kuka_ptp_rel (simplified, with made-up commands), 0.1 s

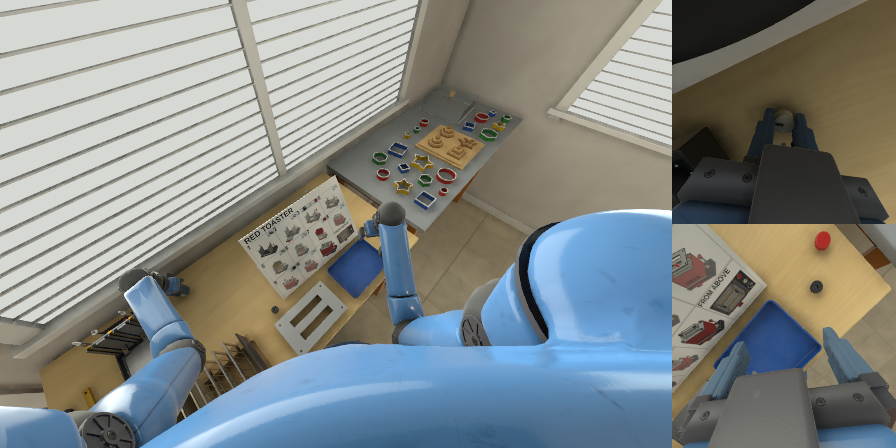R joints 9 0 117 0 -100 -1, 478 -276 162, 29 -4 -96, -13 -99 1, 94. L joints 33 20 67 6 -79 -38, 516 472 25, 17 -1 -98, -7 -100 0, 25. Torso joints 760. Base. Camera 99 -19 874, 54 -15 -83, -27 -96 0

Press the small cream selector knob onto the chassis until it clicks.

L: PTP_REL {A1 1.09, A2 0.12, A3 2.84, A4 0.39, A5 -3.29, A6 -2.73}
L: GRIP(1.2)
